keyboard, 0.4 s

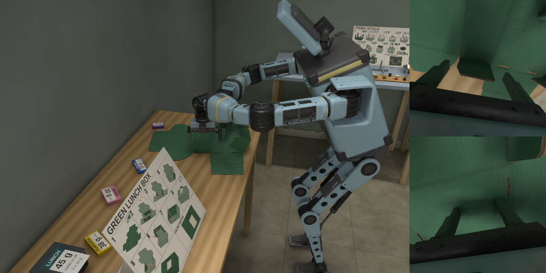R 82 889 1570, -1 100 0, 3 0 100, 74. L -21 847 1408, -1 100 -1, 100 1 -3, 110. Base. Camera 904, -1 50 87, 100 2 0

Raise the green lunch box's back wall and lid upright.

L> f2 s1
